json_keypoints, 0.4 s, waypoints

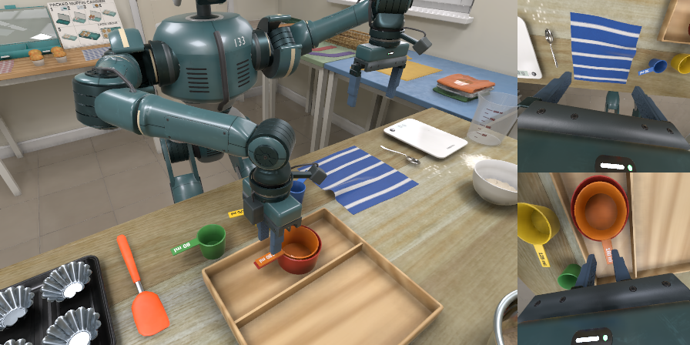R 568 -70 93, 1 -1 -100, 99 14 1, 29. L 388 295 242, 0 0 -100, 0 -100 0, 110. Base. Camera 897 -240 528, -73 33 -60, 42 91 -1
{"right": {"points": [567.2, -69.0, 213.0, 543.9, -73.7, 92.8, 592.2, -66.7, 93.1]}, "left": {"points": [387.8, 295.0, 362.0, 387.8, 229.9, 242.1, 387.8, 359.9, 242.0]}, "base": [0.0, 0.0, 0.000]}

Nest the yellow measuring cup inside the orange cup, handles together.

{"right": {"points": [455.0, -72.3, 216.4, 424.8, -70.5, 96.5, 484.4, -75.1, 96.3]}, "left": {"points": [387.5, 294.8, 362.3, 387.6, 229.8, 242.3, 387.6, 359.8, 242.2]}}
